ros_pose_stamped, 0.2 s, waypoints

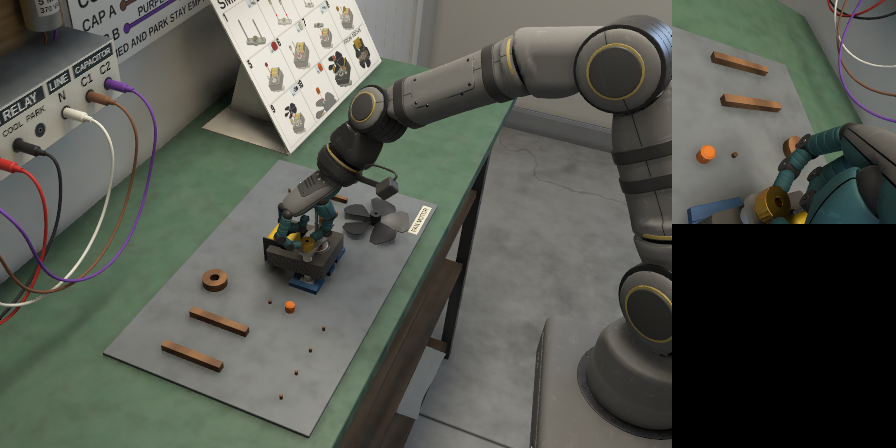R 520 -91 933, -4 1 -100, 87 49 -2, 6, tips 10 25 91, 19 51 92, 6 38 59. Base. Camera 296 652 1608, 18 -75 -63, -96 -26 3
pose: {position: {x: 0.5198, y: -0.0912, z: 0.9330}, orientation: {x: -0.505, y: -0.863, z: 0.003, w: 0.018}}
gripper: {position: 0.0062}
thumb: {thumb_x: 0.0096, thumb_y: 0.0254, thumb_z: 0.0911}
index: {index_x: 0.0195, index_y: 0.0507, index_z: 0.0923}
middle: {middle_x: 0.0056, middle_y: 0.0378, middle_z: 0.0594}
base: {forward: 0.0000, left: 0.0000, turn_left: 0.000}

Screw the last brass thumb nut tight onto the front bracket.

pose: {position: {x: 0.5197, y: -0.0908, z: 0.9321}, orientation: {x: -0.505, y: -0.863, z: 0.003, w: 0.019}}
gripper: {position: 0.0000}
thumb: {thumb_x: 0.0161, thumb_y: 0.0309, thumb_z: 0.0881}
index: {index_x: 0.0172, index_y: 0.0448, index_z: 0.0891}
middle: {middle_x: 0.0056, middle_y: 0.0378, middle_z: 0.0588}
base: {forward: 0.0001, left: 0.0002, turn_left: 0.000}
